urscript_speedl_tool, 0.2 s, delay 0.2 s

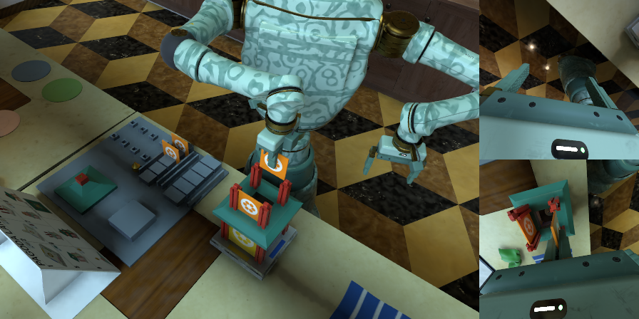R 115 692 620, 0 100 0, 60 0 80, 3. L 451 791 675, -1 100 1, -97 -1 23, 110. Base. Camera 1009, 3 74 67, 100 -5 0

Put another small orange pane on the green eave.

speedl(in_tool([-0.002, -0.001, 0.024, 0.00, 0.00, 0.00]), a=5) # right
rq_move(255) # right
speedl(in_tool([0.000, 0.000, 0.000, 0.00, 0.00, 0.00]), a=5) # left
rq_move(0) # left
set_base([0.000, 0.000, 0.00])
